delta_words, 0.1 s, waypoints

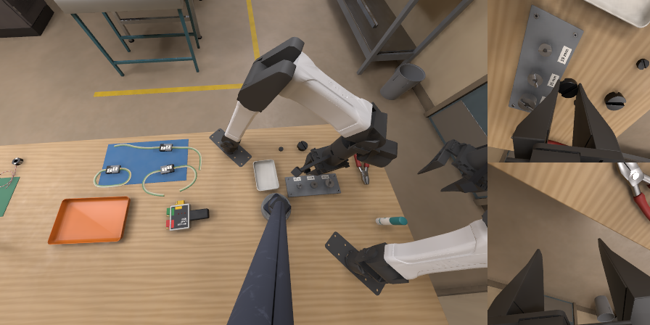R 602 501 133, -4 100 0, -69 -3 72, 75. L 222 541 182, -1 100 2, -30 -2 96, 24. Camera 619, 0 93 36, 100 0 0

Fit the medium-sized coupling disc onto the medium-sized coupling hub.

L right 13 down 2 near 11 cw 12 close 10
